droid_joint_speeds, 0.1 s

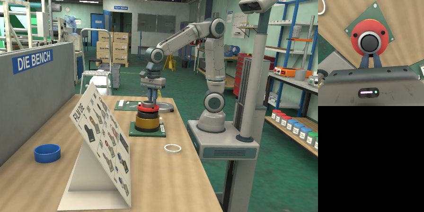R joints 14 3 36 117 -2 61 -36, 410 134 134, -1 -1 -100, 85 -52 0, 13. Torso joints 428. Base. Camera 500 1351 471, -10 -96 -28, -99 8 6

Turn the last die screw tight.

[0.07, -0.14, -0.06, 0.14, 0.09, -0.02, -0.18, 0.89, 0.000, 0.002, 0.000, -0.01]
